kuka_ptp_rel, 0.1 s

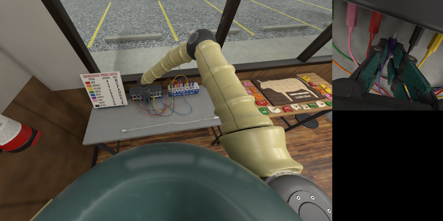R joints 100 0 40 79 -63 -45 59, 776 99 44, 0 0 -100, 6 -100 0, 12. Torso joints 809. Base. Head -6 55. Camera 122 -7 826, 57 -6 -82, -10 -99 0

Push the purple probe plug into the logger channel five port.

PTP_REL {A1 -0.18, A2 -0.06, A3 0.10, A4 -0.72, A5 0.32, A6 -0.36, A7 -0.61}
GRIP(0.0)
